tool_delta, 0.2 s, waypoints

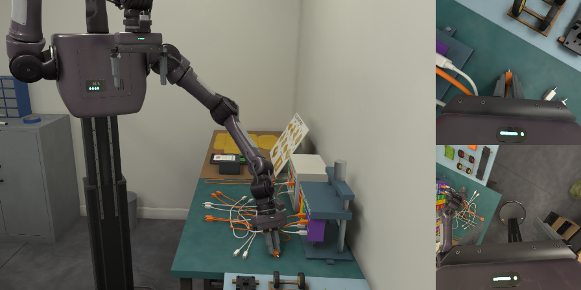R -199 115 935, 0 100 0, -89 0 -45, 110. L 193 688 1044, 18 88 -45, -93 0 -37, 13. Base. Camera 706, 0 29 96, 100 0 0

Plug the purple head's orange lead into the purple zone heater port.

R500500500 L504503488500500500487 B500500500
